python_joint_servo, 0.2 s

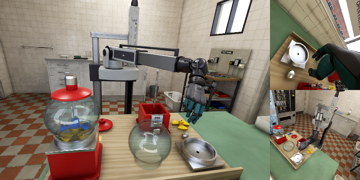R joints -30 89 264 -42 -72 50, 806 300 137, 1 -28 -96, 95 -29 9, 36, tips 15 22 122, 24 74 123, 6 73 123, -9 32 79, -18 32 70. Torso joints 654. Base. Camera 1234 -17 401, -93 17 -32, 16 98 6
arm.servo_j([-0.524, 1.556, 0.264, -0.730, -1.250, 0.875])
arm.gripper.move(0.036)
arm.move_thumb(0.015, 0.022, 0.122)
arm.move_index(0.024, 0.074, 0.123)
arm.move_middle(0.006, 0.073, 0.123)
arm.move_ring(-0.009, 0.032, 0.079)
arm.move_little(-0.018, 0.032, 0.070)
torso.move(0.654)
base.move(0.000, 0.000, 0.000)

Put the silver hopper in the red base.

arm.servo_j([-0.547, 1.537, 0.288, -0.745, -1.249, 1.057])
arm.move_index(0.024, 0.073, 0.123)
arm.move_ring(-0.009, 0.031, 0.078)
arm.move_little(-0.017, 0.032, 0.071)
